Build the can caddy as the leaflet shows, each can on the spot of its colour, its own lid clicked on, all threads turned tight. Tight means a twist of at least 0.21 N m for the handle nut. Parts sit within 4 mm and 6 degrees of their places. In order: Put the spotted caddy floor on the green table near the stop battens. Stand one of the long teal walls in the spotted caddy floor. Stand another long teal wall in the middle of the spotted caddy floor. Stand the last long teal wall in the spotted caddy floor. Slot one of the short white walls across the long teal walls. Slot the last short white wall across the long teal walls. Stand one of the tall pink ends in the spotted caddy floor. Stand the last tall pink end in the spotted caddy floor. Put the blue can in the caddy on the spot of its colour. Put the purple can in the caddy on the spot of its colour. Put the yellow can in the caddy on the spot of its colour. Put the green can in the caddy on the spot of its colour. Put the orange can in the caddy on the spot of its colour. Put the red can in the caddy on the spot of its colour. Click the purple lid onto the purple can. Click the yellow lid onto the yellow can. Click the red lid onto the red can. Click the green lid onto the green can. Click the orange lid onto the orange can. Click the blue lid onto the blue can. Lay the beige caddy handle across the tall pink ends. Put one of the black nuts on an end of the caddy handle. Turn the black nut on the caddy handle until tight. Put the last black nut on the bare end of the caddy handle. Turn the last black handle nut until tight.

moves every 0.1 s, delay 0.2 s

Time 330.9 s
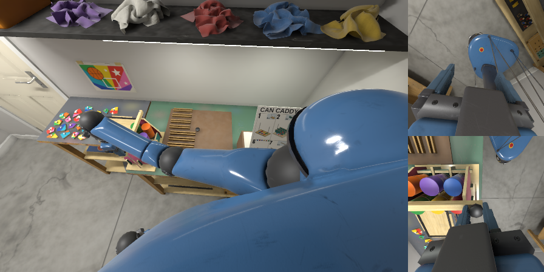C558 R402659327500600500501500400033e474613296 L434714236500600500587500550094e472632170 E472558

R501500500500449499500
R500500499500446500500
R501501499500446500500
R501500500500446500500
R500500500499446500500
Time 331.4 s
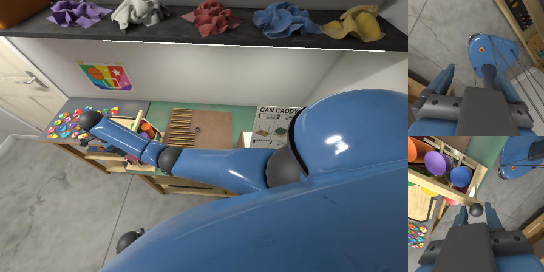C558 R402658327500600500563500423041e474613296 L434714237500600500587500550094e472632170 E472558

R500500500499447500500
R500499500500447500500
R500500500500446500500
R500500500500446500500
R500499500500446500500
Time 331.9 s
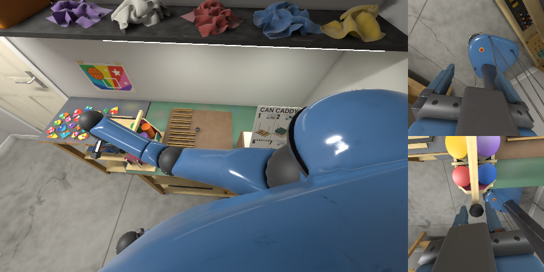C558 R402658327500600500599500515041e474613296 L433714237500600500587500550094e472632170 E472558

R501499500500446500500
R500500500500446500500
R500500500500447500500
R500500500500447500500
R500500500500446500500
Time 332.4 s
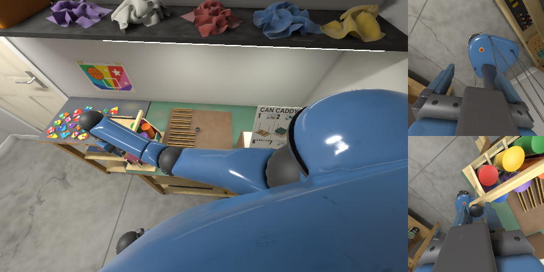C558 R402658328500600500527500596041e474613296 L433714237500600500587500550094e472632170 E472558

R500500500500446500500
R500499500500446500500
R501499500500446500500
R501500500500446500500
R500500500500446500500
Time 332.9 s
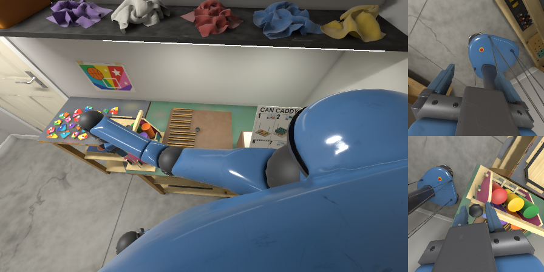C558 R402658328500600500431500572041e474613296 L434714237500600500587500550094e472632170 E472558

R500500500500447500500
R500499500500446500500
R500500499500446500500
R500500499500446500485
R500500500500446500500
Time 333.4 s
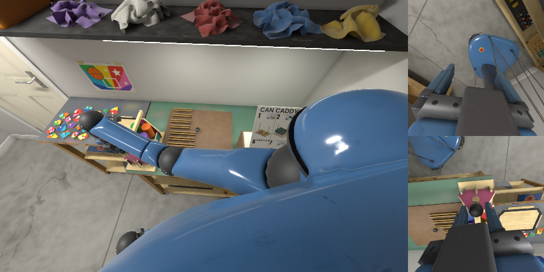C558 R402658328500600500401500487041e474613296 L434714237500600500587500550094e472632170 E472558

R500499500500450500500
R500499500500470500500
R500500500500490500500
hold
hold
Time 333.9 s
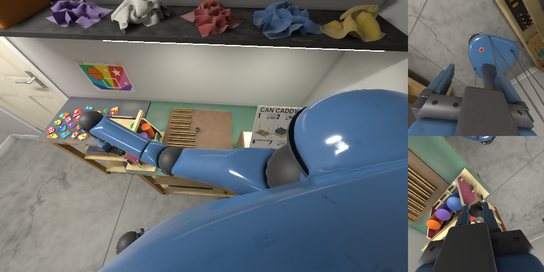C558 R402658327500600500439500421031e474613296 L433714237500600500587500550094e472632170 E472558

R500500500500500500494
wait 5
R500501500
hold
hold
R500501500500523500500
R500501500500546500500
R500501500500554500500
R500501500500552500500
R500501500500539500500
